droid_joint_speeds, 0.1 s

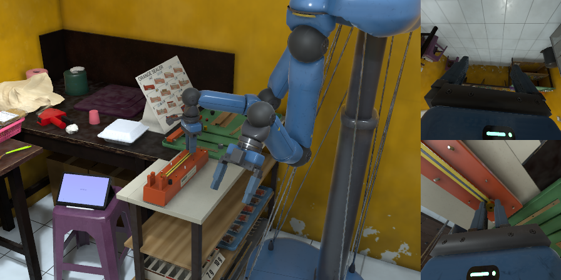R joints -26 19 83 0 -102 164, 503 -8 91, 0 1 -100, 67 -74 0, 19. L joints 66 -7 145 0 -104 0, 227 544 278, 23 52 -82, -91 41 0, 94. Torso joints 701. Base. Camera 43 1523 932, 21 -87 -45, -97 -25 2

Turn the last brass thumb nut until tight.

[0.00, 0.00, 0.00, 0.00, 0.00, 0.03, 0.63, 0.00, 0.00, 0.00, 0.00, 0.00, 0.00, 0.00, 0.000, 0.000, 0.000, 0.00]
